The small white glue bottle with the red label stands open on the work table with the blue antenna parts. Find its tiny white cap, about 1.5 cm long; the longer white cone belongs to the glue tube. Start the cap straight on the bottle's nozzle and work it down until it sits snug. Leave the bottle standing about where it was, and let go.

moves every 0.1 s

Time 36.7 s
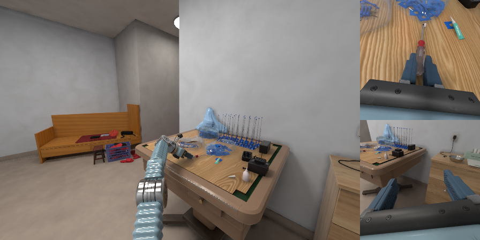C511 R608562241533507594592473470094e537585131 L520599449574555540548500412018e477584348

L502498495500503500500
L502497494
L501497494500503500500
L502497494500503500500
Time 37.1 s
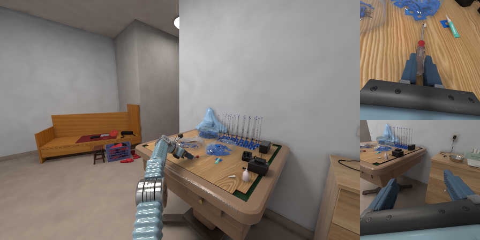C511 R608562241533507594592473470094e537585131 L520599448575555537544500410018e477584348

L502499495500503500500
L502498494501503499500
L502497494501503500500
L501498495500503500500
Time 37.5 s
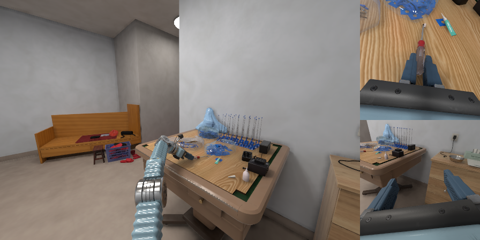C511 R608562241533507594592473470094e537585131 L521599446576555534541500409018e477583347

L501498496
L500498498
hold
hold
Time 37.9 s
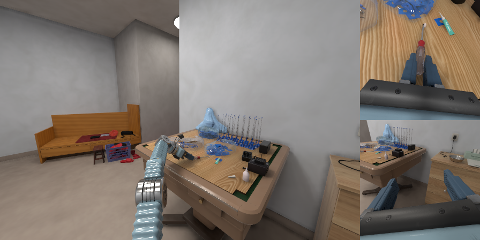C511 R608563241533507594592473470094e537585131 L521599445577555533540500408018e477584348

hold
hold
L502498497500499500500
L505498495500497500500
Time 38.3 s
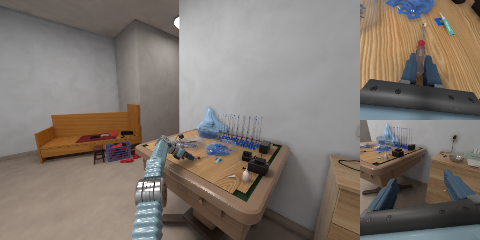C511 R608562241533507594592473470094e537585131 L522600445577555534540500409018e477583347

L507497491500494500500
L506497488500491500500
L507497485500489500500
L507498484500488501500
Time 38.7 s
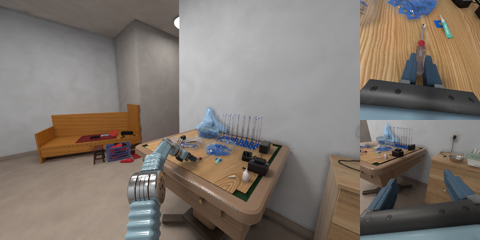C511 R608562241533507594592473470094e537585131 L525599441572554543552500414018e476570337

L509498483500487501500
L510498482500485501500
L511498483500485500500
L511498484500485500500
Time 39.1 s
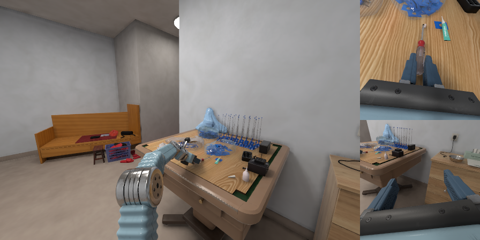C511 R608563241533507594592474470094e537585131 L529600434562555557568500426018e475560325

L513498485500485500500
L514498485500485501500
L514498487500486501500
L513498488500487500500
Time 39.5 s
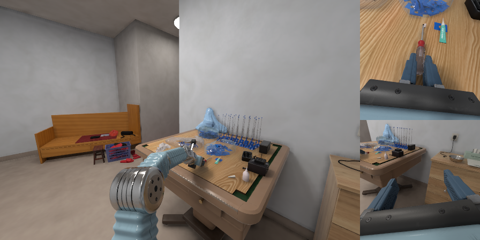C511 R608563241533507594592474470094e537585131 L534599429549555568581501441018e477554316

L512498491500490500500
L510498492500492500500
L506498495500495500500
hold
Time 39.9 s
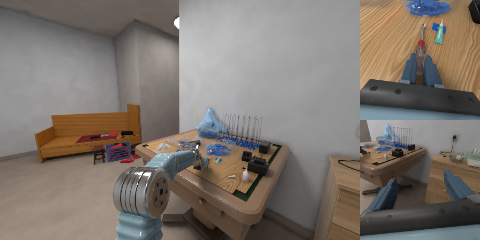C511 R608563241533507594592474470094e537585131 L538599426542555572586500449018e480552312

L499498500
hold
hold
L497493501
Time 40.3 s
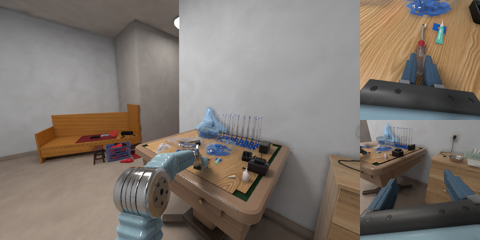C511 R608563241533507594592474470094e537585131 L538599426542555572586500449018e481552312

L496488501e502499498
L498484500501501499500e501498497
L504484496501503499500e500498497
L512483492502505499500
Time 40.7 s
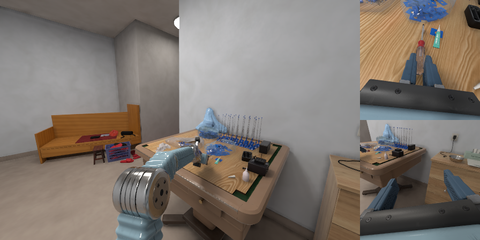C511 R608563241533507594592474470094e537585131 L538594426544554572585500447018e481552311

L522483487502506498500
L533487480502507498500
L538494476502508498500
L538502476503509498500
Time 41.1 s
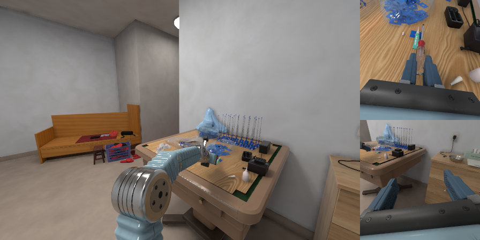C511 R608563241533507594592474470094e537585131 L551591418553551568579500439018e481551310

L533509479503509498500
L524516485503508498500
L516519490502507498500
L508518494501505498500
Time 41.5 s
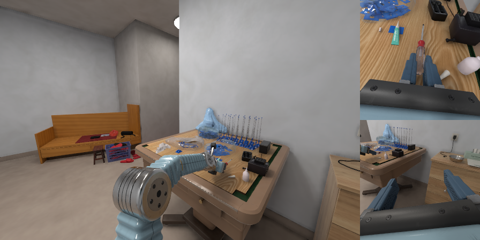C511 R608563241533507594592474470094e537585131 L561598413561547564573500431018e481552311

L503513497501504499500
L500508498501503499500
L499503499501503499500
L499500499
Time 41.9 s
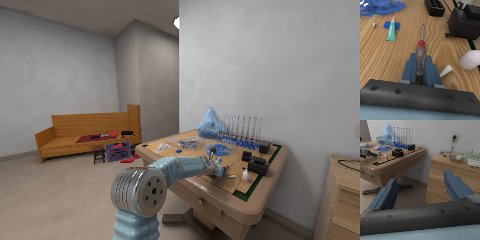C511 R608563241533507594592474470094e537585131 L561601413564546562570500428018e478553314

hold
hold
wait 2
L500498499500500500516
hold
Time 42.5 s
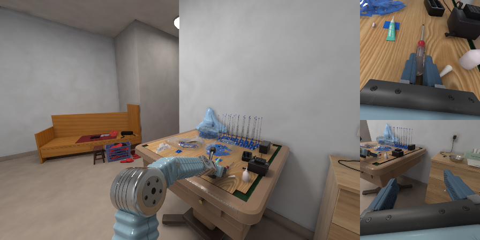C511 R608563241533507594592474470094e537585131 L561601413564546562569500428026e477553314

hold
hold
L499498500
L499494501500499500500
L498490503499498501500
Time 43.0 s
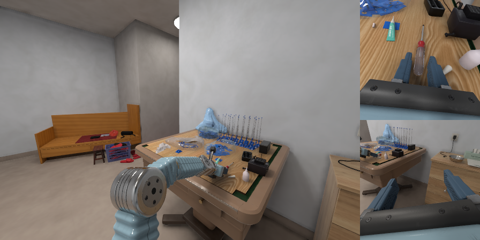C511 R608563241533507594592474470094e537585131 L561601413564546562570500428034e478553314

L497485509499497501500
L494482517499496502500
L492483528498496502500
L490485536498496502500
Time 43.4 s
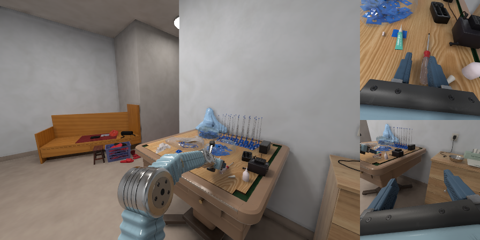C511 R608563241533507594592474470094e537585131 L559595419560548564573500431034e483553315

L489490542498495501500
L489493544498495501500
L491498542498495502500
L492500539498495502497
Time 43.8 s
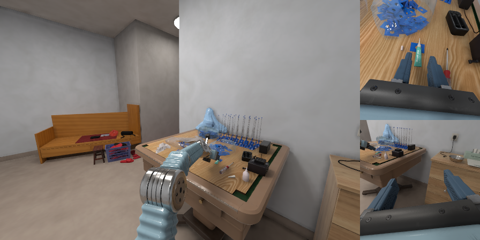C511 R608563241533507594592474470094e537585131 L556593434555552565576500435034e492560324

L494503535498495501500
L496504530499496501500
L499505523499497501500
L501505516500498501500
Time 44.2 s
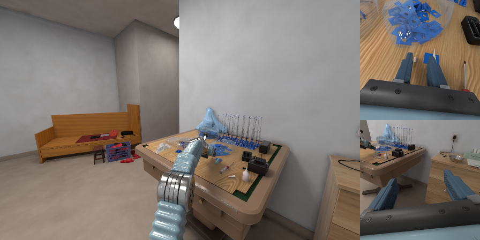C511 R608563241533507594592474470094e537585131 L554595449550555567580500440031e499570334

L501505510500498500500
L501503506500498500500
hold
hold
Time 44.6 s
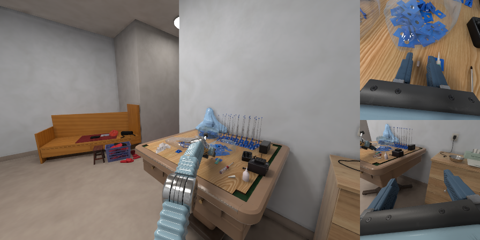C511 R608563241533507594592474470094e537585131 L555597452548556568582500442031e502573337

hold
L500498500500500500491
L501500501
L501501503
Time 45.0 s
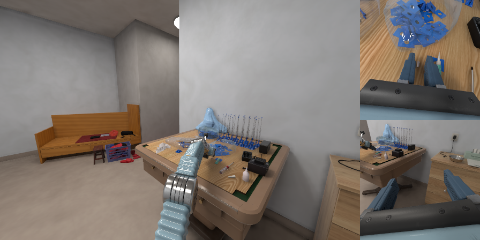C511 R608563241533507594592474470094e537585131 L555597452548556568582500442022e502574337

L502501503500500500492
L502502503
L502503502
L501504502
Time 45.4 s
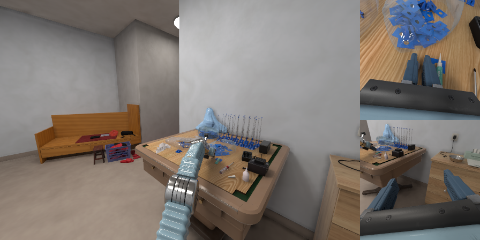C511 R608563241533507594592474470094e537585131 L556599454548556567582500442014e503576339

L501504502
L501504502
L501504501
L500503500
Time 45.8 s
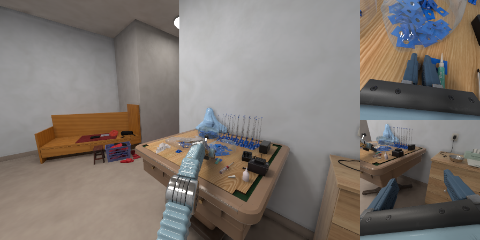C511 R608563241533507594592474470094e537585131 L556601455548556568582500442014e503577339

L500502499
hold
L500499499
hold
L499499499
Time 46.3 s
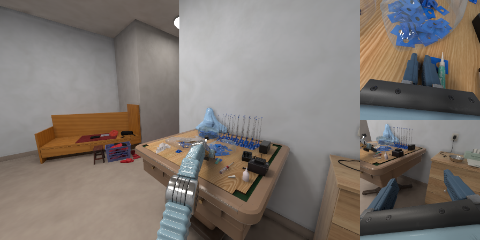C511 R608563241533507594592474470094e537585131 L556602455548556567582500442014e503577339

hold
L500499499
hold
L500500500
hold
L500498499
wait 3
L499498500
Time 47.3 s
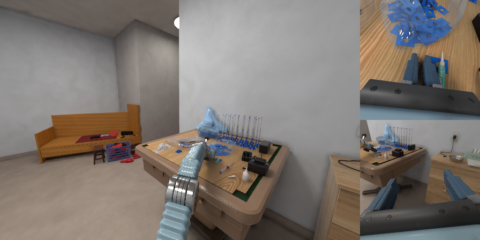C511 R608563241533507594592474470094e537585131 L556602454548556567582500442014e503577339

hold
L499498500500500500497
L500498499
hold
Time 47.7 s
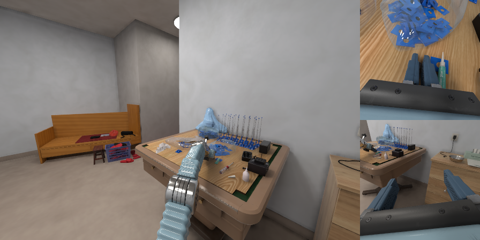C511 R608563241533507594592474470094e537585131 L556602455548556567582500442011e503577339

hold
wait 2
L499498499501500500496
hold
hold
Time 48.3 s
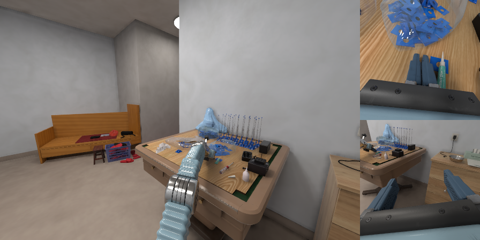C511 R608563241533507594592474470094e537585131 L556602454548556568582500442007e503576339

L500499500
hold
L500499500500500500497
L499498499
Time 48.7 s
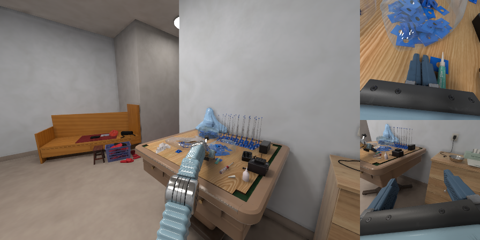C511 R608563241533507594592474470094e537585131 L556602455548556568582500442006e503577339

hold
L499498499500500500508
hold
hold
hold
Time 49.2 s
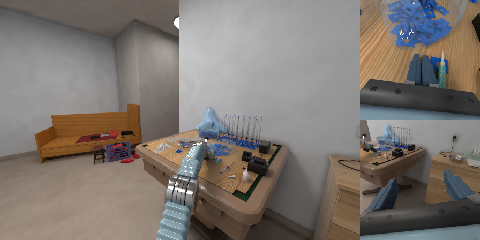C511 R608563241533507594592474470094e537585131 L556602454548556568582500442007e503576339

L500495499
L499491498
L497487496
L495484494
